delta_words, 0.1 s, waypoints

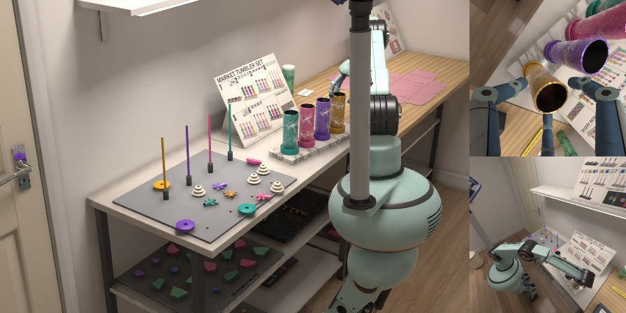R 416 881 2341, -34 94 -6, -85 -28 44, 73, tips 0 -44 146, 39 23 146, -38 22 147. Base. Camera 1057, 0 44 90, 100 0 0

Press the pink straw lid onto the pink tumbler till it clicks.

R left 24 up 52 near 14 tipnear 4 cw 6 tipright 1 close 1t500500500i500499500m500500500 B500500500
